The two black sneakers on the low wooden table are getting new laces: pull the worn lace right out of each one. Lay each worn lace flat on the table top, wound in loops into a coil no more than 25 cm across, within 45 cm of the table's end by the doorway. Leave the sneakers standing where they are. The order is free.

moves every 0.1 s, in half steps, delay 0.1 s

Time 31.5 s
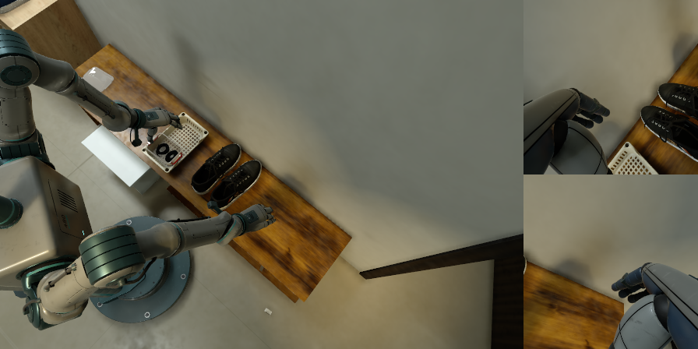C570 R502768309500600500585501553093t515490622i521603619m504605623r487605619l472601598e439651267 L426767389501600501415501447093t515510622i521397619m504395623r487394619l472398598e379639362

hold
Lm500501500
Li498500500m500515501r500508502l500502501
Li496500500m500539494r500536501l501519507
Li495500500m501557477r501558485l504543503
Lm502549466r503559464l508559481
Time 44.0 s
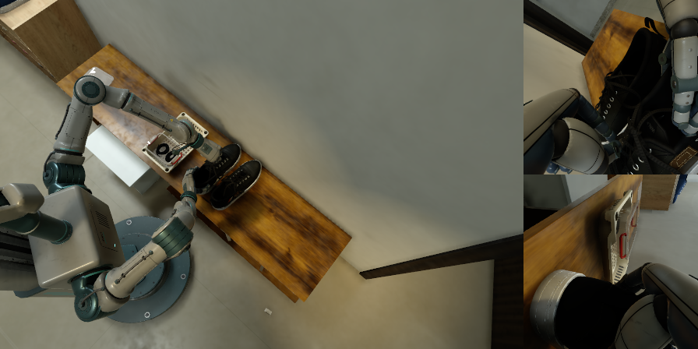C570 R448843370559561552434500575073t514510622i521598621m504598623r488593620l472592603e446734290 L463831392518596523422500563000t516453620i516441622m507466572r492471564l483469557e368736411

Lm500501499
hold
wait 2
L500484500498496498500
L500464498496490499500
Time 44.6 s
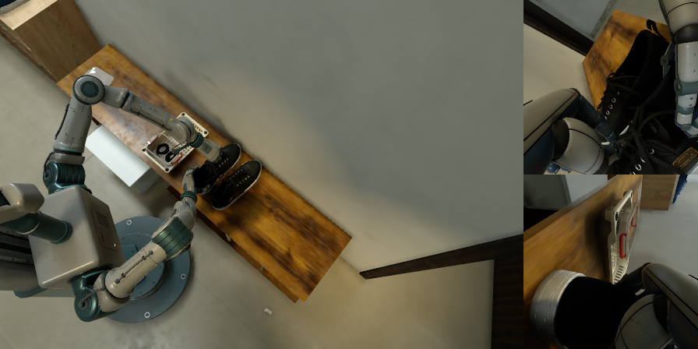C570 R448843370559562552434500575073t514510622i521598621m504598623r488593620l472592603e446734290 L463830392518596522422500563000t516453620i516441622m506467572r492471564l483469557e368735411

L499436494493484497500
L498416492489478498500
L496406493487476499500t500494498i501509498
Rt503514499i499491502 L496404493489474498500t501492497i502510497e465442473
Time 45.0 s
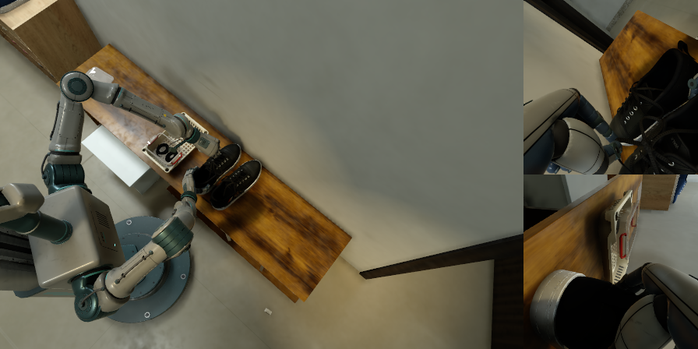C570 R448843370559561552434500575073t514510622i521598621m504598623r488593620l472592603e446734290 L463817391518597519415505553000t516454620i516441622m506467572r492471564l483469557e364726408

L499404494489474496500t501490496i502512497m501501498e464444469
L499402494487474497500t501488495i502514496
L498406492487476499500t501486494i502515495
L498410492489476498500t502484493i503517494m500501498l501500500
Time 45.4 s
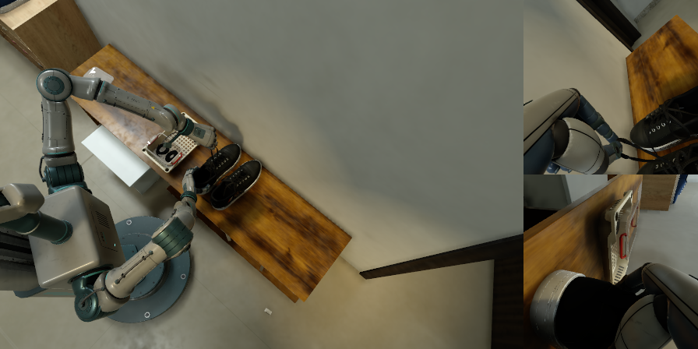C570 R447843370559561552434500575073t515510622i521598621m504598623r488593620l472592603e446734290 L462793389517598513406512532000t516454621i516442621m507467572r492471564l483469557e355714401

L499418496489476498500
L498430498489476498500r500500499
L500444500489478498500t500490496i501512497e480476476
R502500500500500500500 L498460502491480498500t500494498i501507498e480500501
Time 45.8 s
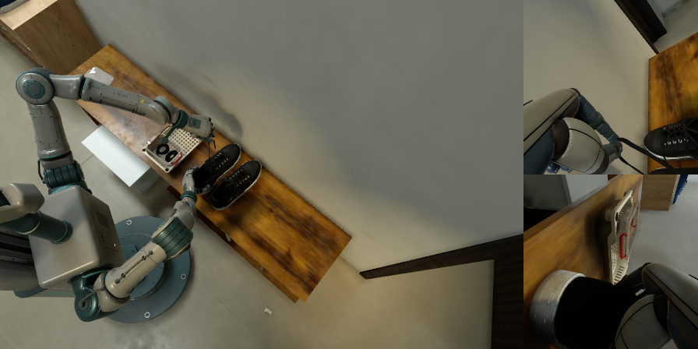C570 R447843370559561552434500575073t515510622i521598621m504598623r488593620l472592603e446734290 L462776388517598508402516513000t516453621i517442622m507467572r492471564l483469556e349704393

L490488510491480498500i501507498e472530529
L478514519489478496500m500501499r499500499l500500501e462554550
L466540530489476496500e453582564
R500502502 L461556536487472497500l501500502e450606567
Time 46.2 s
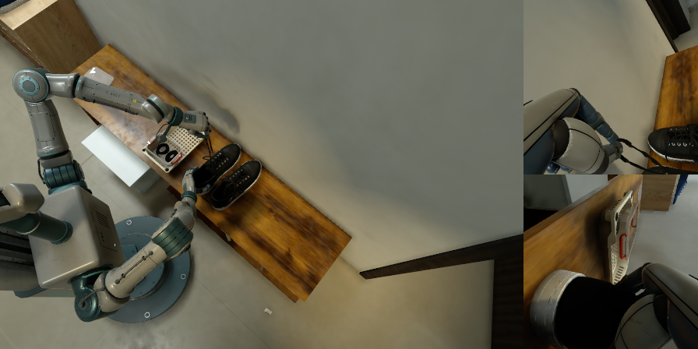C570 R448842370559562552434500575073t515510622i521598621m504598623r488593620l472592603e446734290 L458775391518598503402518496000t516454621i517442622m506467572r492471564l483469557e343710398

L466570532485468495500e459602552
L473578527485466495500t500491496i501509497l501500501e472596539
Rt501515499i500492502 L482584520485466497500t500489496i501511497m501501498e483600535
L488588519487468497500t500491496i501509497l501500500e492598527
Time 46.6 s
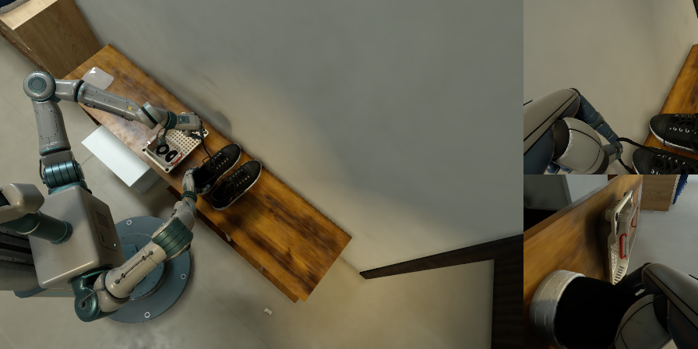C570 R448843370559561552434500575073t515509622i521598621m504598623r488593620l472592603e446734290 L451791397521598496406519471000t516454621i516442622m506467572r492471564l483469557e334732410

L490586521487468497500t500493497i501507498e495576515
L490582519487470497500
L493564514489476496500i501508498m500501499l501500501
L495542507493484497500
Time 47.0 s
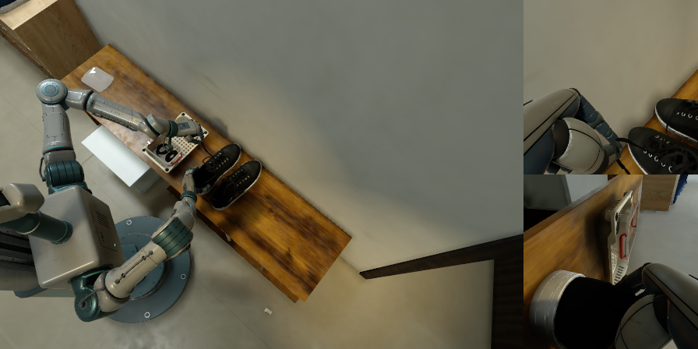C570 R447843370559562552434500575073t514509622i521597621m504597623r488593620l472592603e446734290 L449809401525596491416517449000t516454621i516441622m507467572r492471564l483470557e333748414

L497522505498492498500
hold
hold
hold
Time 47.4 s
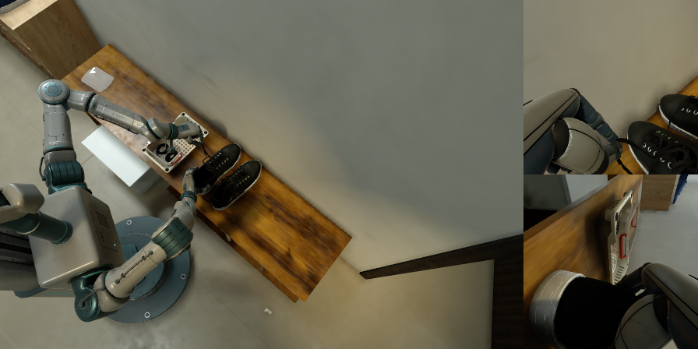C570 R447843370559562552434500575073t514509622i521597621m504597623r488593620l472592603e446734290 L449813402527596491419517444000t516454621i516442622m506467572r492471564l483470557e334749414

hold
hold
hold
hold
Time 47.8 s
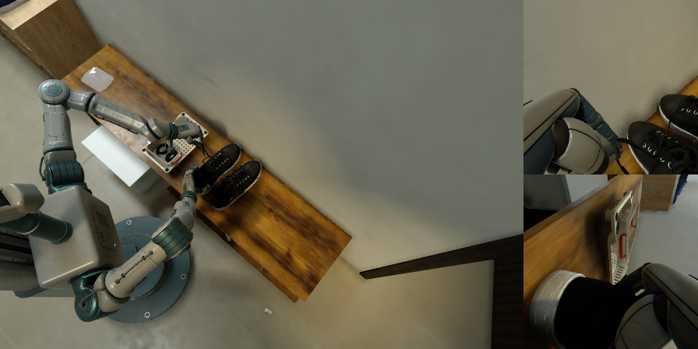C570 R447843370559562552434500575073t514509622i521597621m504597623r488593620l472592603e446734290 L449813402527596491419517444000t516454621i516442622m506467572r492471564l483470557e334749414

hold
hold
hold
hold
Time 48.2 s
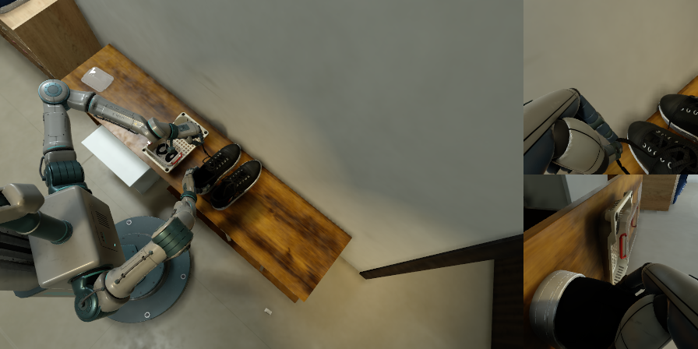C570 R447843370559562552434500575073t514509622i521597621m504597623r488593620l472592603e446734290 L449813402527596491419517444000t516454621i516442622m506467572r492471564l483470557e334749414

hold
hold
hold
hold
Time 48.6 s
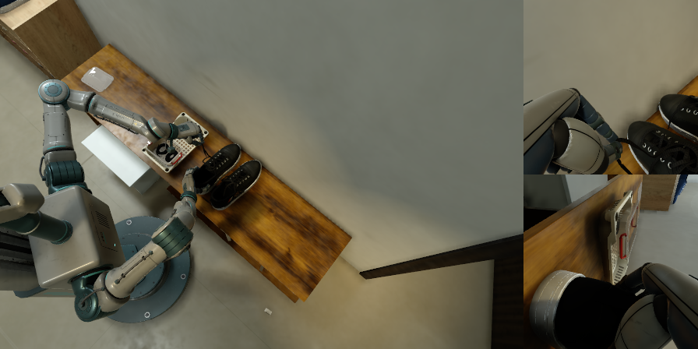C570 R447843370559562552434500575073t514509622i521597621m504597623r488593620l472592603e446734290 L449813402527596491419517444000t516454621i516442622m506467572r492471564l483470557e334749414

hold
Ri501493502
hold
hold
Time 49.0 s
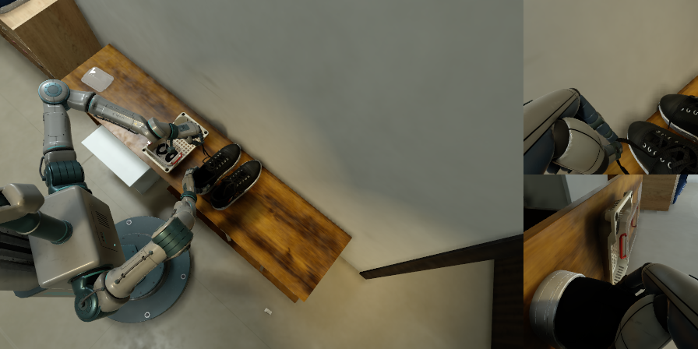C570 R447843370559561552434500575073t514509622i521597621m504597623r488593620l472592603e446734290 L449813402527596491419517444000t516454621i516442622m506467572r492471564l483470557e334749414

hold
hold
hold
hold
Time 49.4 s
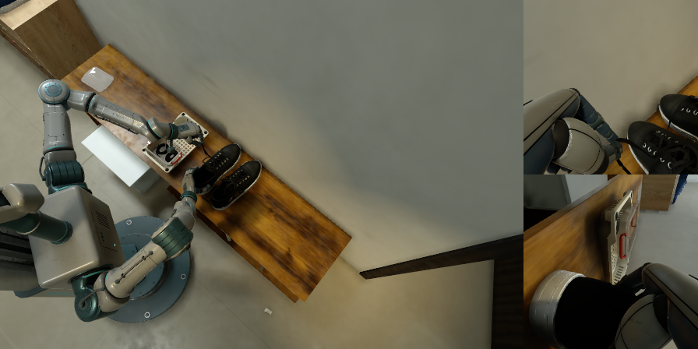C570 R447843370559561552434500575073t514509622i521597621m504597623r488593620l472592603e446734290 L449813402527596491419517444000t516454621i516442622m506467572r492471564l483470557e334749414

hold
hold
hold
hold
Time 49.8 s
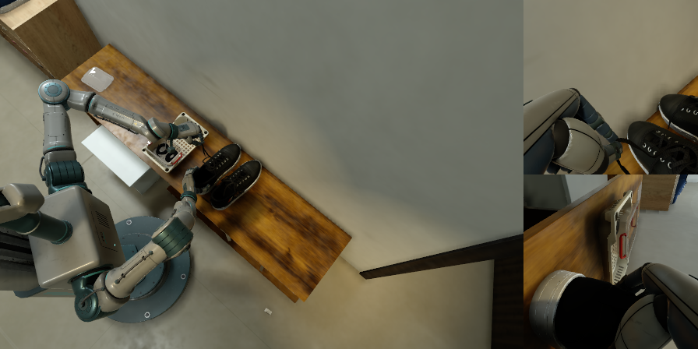C570 R447843370559561552434500575073t514509622i521597621m504597623r488593620l472592603e446734290 L449813402527596491419517444000t516454621i516442622m506467572r492471564l483470557e334749414

hold
hold
hold
hold
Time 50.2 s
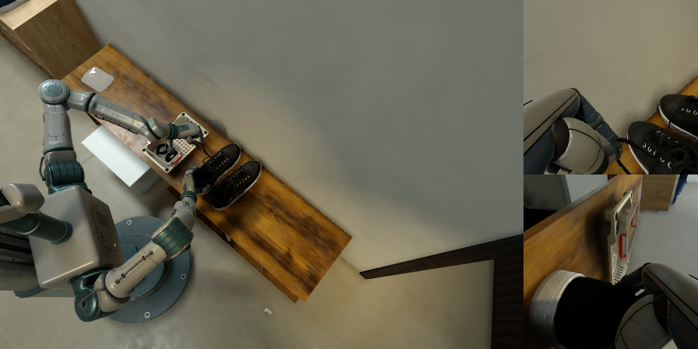C570 R447843370559561552434500575073t514509622i521597621m504597623r488593620l472592603e446734290 L449813402527596491419517444000t516454621i516442622m506467572r492471564l483470557e334749414

hold
Rt503516499i500494502
hold
hold
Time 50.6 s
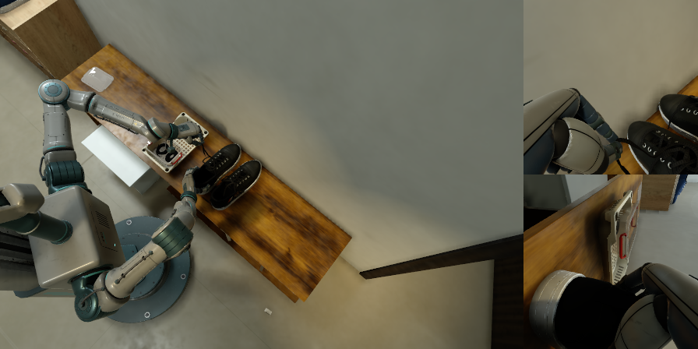C570 R447842370559561552434500575073t515509622i521598621m504597623r488593620l472592603e446734290 L449813402527596491419517444000t516454621i516442622m506467572r492471564l483470557e334749414

hold
hold
hold
hold
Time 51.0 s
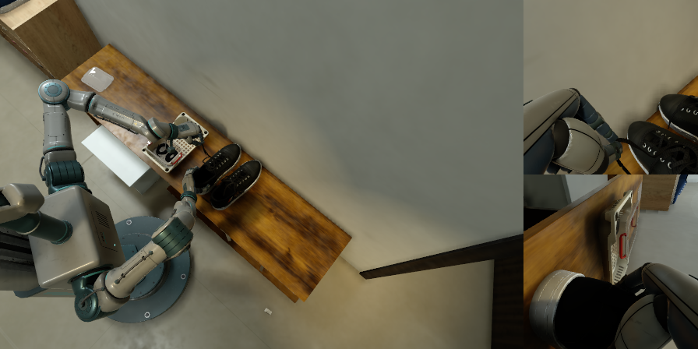C570 R448842370559561552434500575073t515509622i521598621m504597623r488593620l472592603e446734290 L449813402527596491419517444000t516454621i516442622m506467572r492471564l483470557e334749414

hold
hold
hold
hold
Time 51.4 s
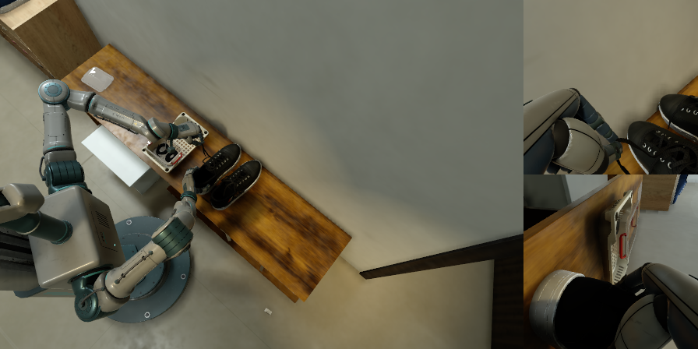C570 R448842370559561552434500575073t515509622i521598621m504597623r488593620l472592603e446734290 L449813402527596491419517444000t516454621i516442622m506467572r492471564l483470557e334749414

hold
hold
hold
hold
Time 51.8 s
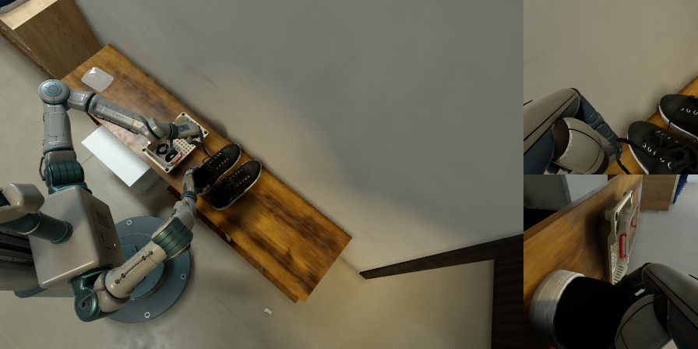C570 R448842370559561552434500575073t515509622i521598621m504597623r488593620l472592603e446734290 L449813402527596491419517444000t516454621i516442622m506467572r492471564l483470557e334749414

hold
hold
hold
hold
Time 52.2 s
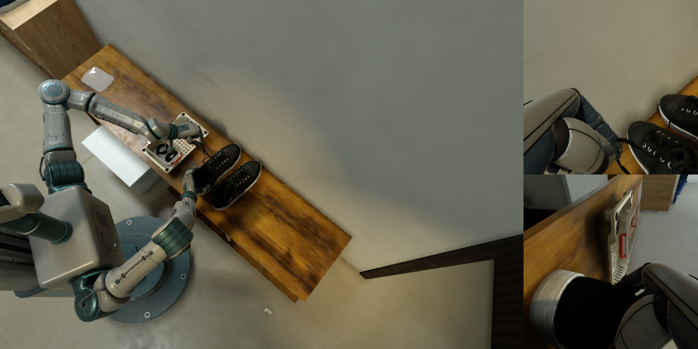C570 R448842370559561552434500575073t515509622i521598621m504597623r488593620l472592603e446734290 L449813402527596491419517444000t516454621i516442622m506467572r492471564l483470557e334749414

hold
hold
hold
hold
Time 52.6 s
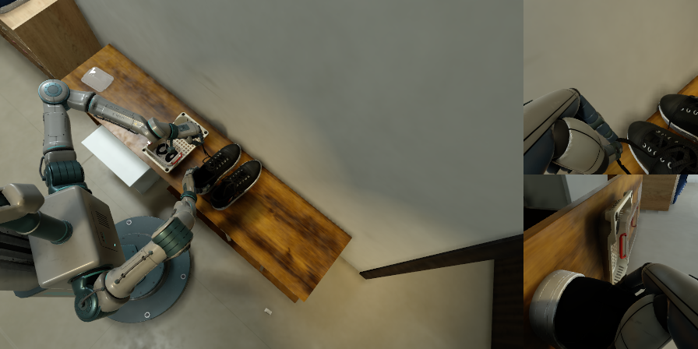C570 R448842370559561552434500575073t515509622i521598621m504597623r488593620l472592603e446734290 L449813402527596491419517444000t516454621i516442622m506467572r492471564l483470557e334749414

hold
hold
hold
hold
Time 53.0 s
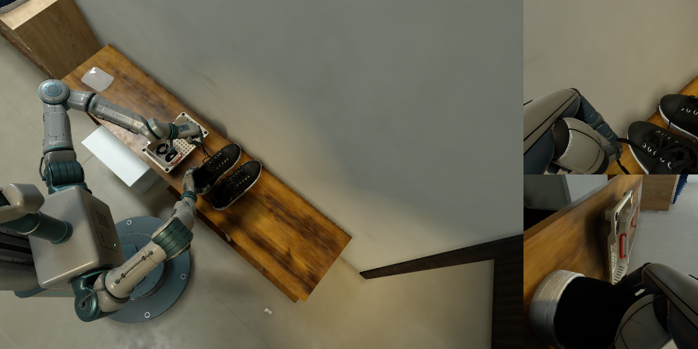C570 R448842370559561552434500575073t515509622i521598621m504597623r488593620l472592603e446734290 L449813402527596491419517444000t516454621i516442622m506467572r492471564l483470557e334749414

hold
hold
hold
hold
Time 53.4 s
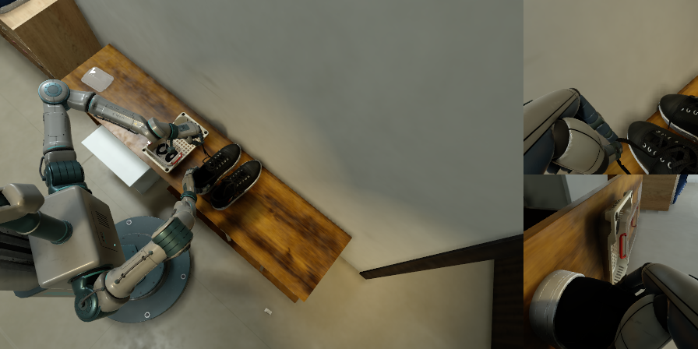C570 R448842370559561552434500575073t515509622i521598621m504597623r488593620l472592603e446734290 L449813402527596491419517444000t516454621i516442622m506467572r492471564l483470557e334749414

hold
hold
hold
hold
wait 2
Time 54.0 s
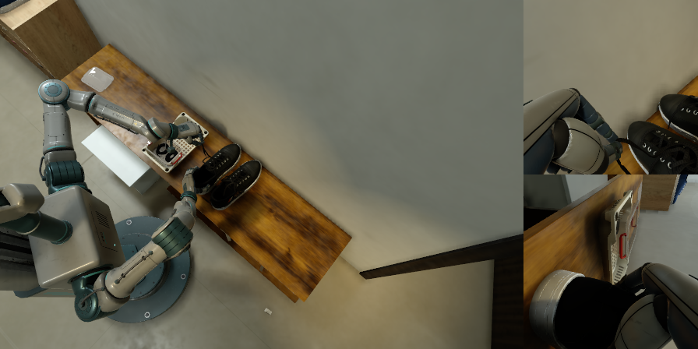C570 R448842370559561552434500575073t515509622i521598621m504597623r488593620l472592603e446734290 L449813402527596491419517444000t516454621i516442622m506467572r492471564l483470557e334749414

hold
Rt502524496i500490502m500492501 Lt500494498i501507498m500501500r500499500l500500502
Rt503532494i500486503m500489501 Lt500501499i501503499m500500505r500500503
Rt503532493i500485502 Lt500509500i500498500m500498511r499499510l500499507
R500502500m500488500 Lt499512501i499496501m500499508r499499507l500499508
Ri499484502 Lt499511501
Rm500487500 Lt499506501m500498506r500499503l500499504
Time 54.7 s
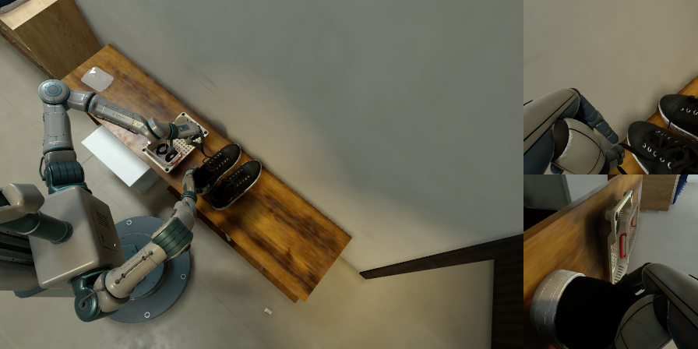C570 R448842370559561552434500575072t515511622i521598621m504598623r488593620l472592603e446734290 L449813402527596491419517444000t516462621i516440622m506466580r491470572l482469563e334749414

Lt500502500r500499503
L500502500r500499503l500499502
Lt500499500r500500502l500499502
Lr500500502l500499502
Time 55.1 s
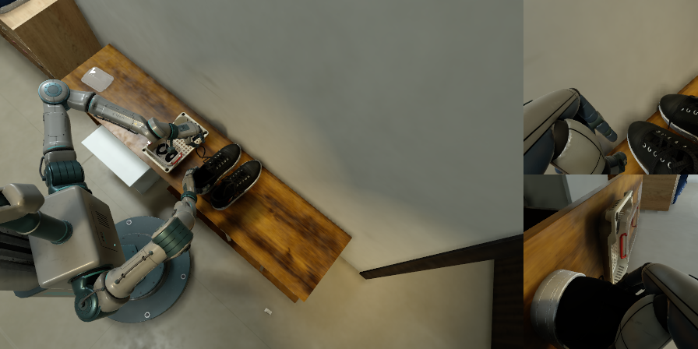C570 R448843370559561552434500575072t514511622i521598621m503598623r488593620l472592603e446734290 L449813402527596491419517444002t515467622i516437622m506464586r491469576l482468567e334749414

L502502500l500500503
L502504502498498500500
L506506507496494499500
L513510513493486497500
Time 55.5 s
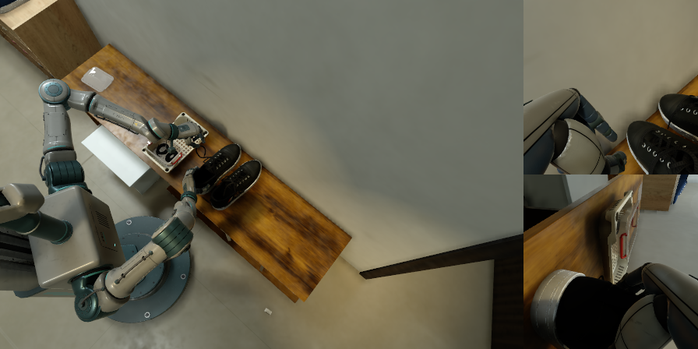C570 R448843370559561552434500575072t514511622i521598621m503598623r488593620l472592603e446734290 L449814402527596490419517443001t515467622i516437622m506464586r491469578l482468570e334748415

L523512521491480498500
L530516526487476497500
L534520525487474497500
L533524519489476496500
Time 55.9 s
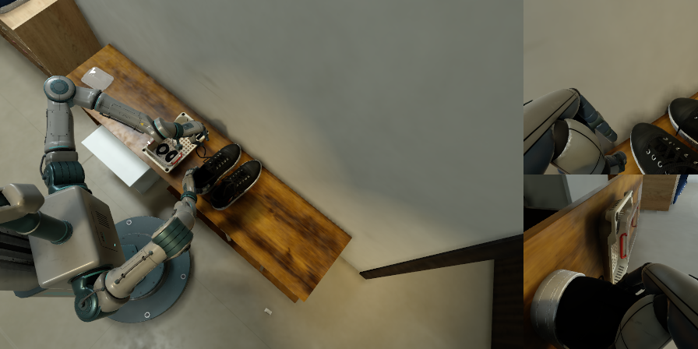C570 R448843370559561552434500575072t514511622i521598621m503598623r488593620l472592603e446734290 L453816405529595488426514434001t515467622i516437622m506464586r491469578l482468570e342743415

L533528509491482498500
L530534497496490499500
L530536489
L529538483
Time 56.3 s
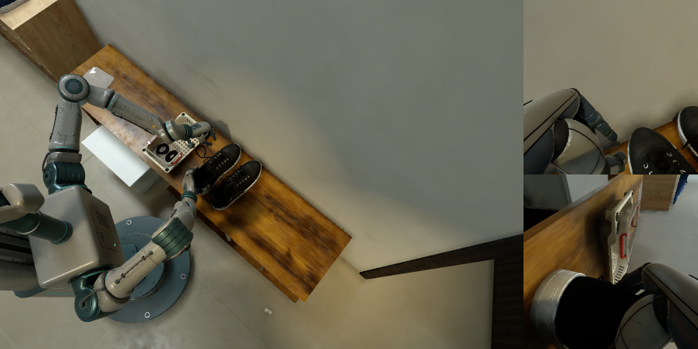C570 R448843370559561552434500575072t514511622i521598621m503598623r488593620l472592603e446734290 L461823408533593485438510422001t515467622i516437622m506464586r491469578l482468570e354741414

L527538482
L525536484
L522530487
L516522490
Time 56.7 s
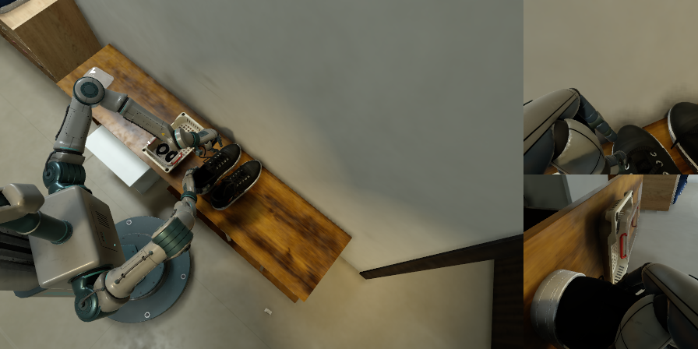C570 R448843370559561552434500575072t514511622i521598621m503598623r488593620l472592603e446734290 L467831404533593485438510422001t515467622i516437622m506464586r491469578l482468570e365742413

L509512494
hold
hold
L502504502
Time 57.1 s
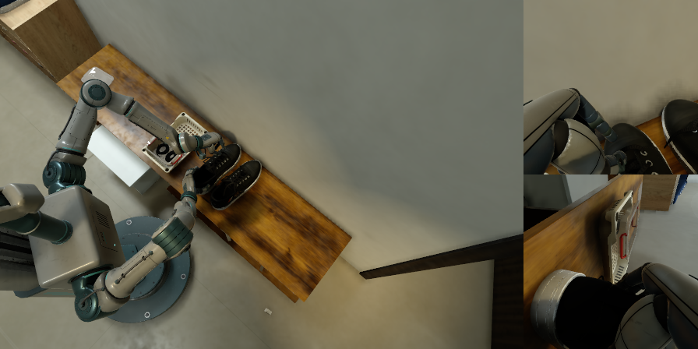C570 R448843370559561552434500575072t514511622i521598621m503598623r488593620l472592603e446734290 L470834402533593485438510422001t515467622i516437622m506464586r491469578l482468570e369744412

L506512501
L509520502500498500500
L511524504
L513524503
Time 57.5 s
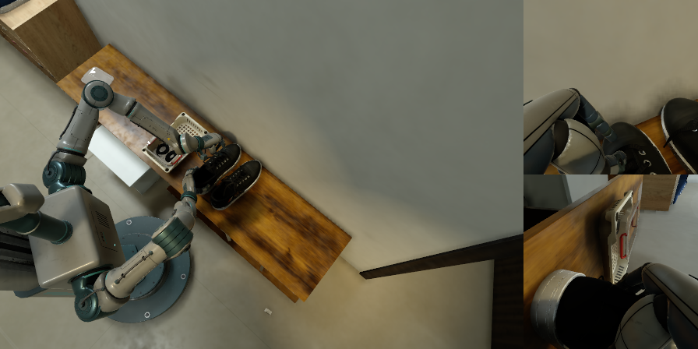C570 R448843370559561552434500575072t514511622i521598621m503598623r488593620l472592603e446734290 L470836402533593485438510422001t515467622i516437622m506464586r491469578l482468570e371745412

L511524502
L506520501
L506514499
L504510499
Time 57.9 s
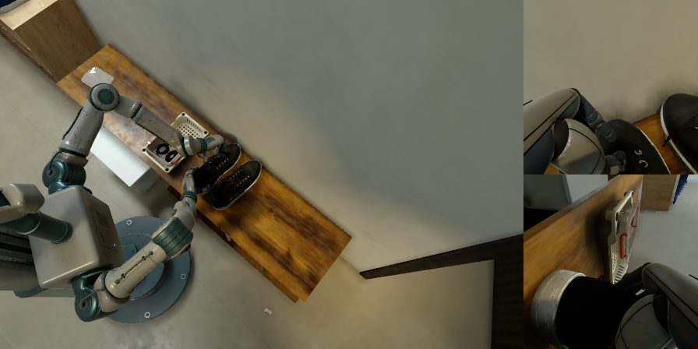C570 R448843370559561552434500575072t514511622i521598621m503598623r488593620l472592603e446734290 L473841403534593486439510421001t515467622i516437622m506464586r491469578l482468570e375748411

L502508500t500501500
L502506500
hold
Lt499503501
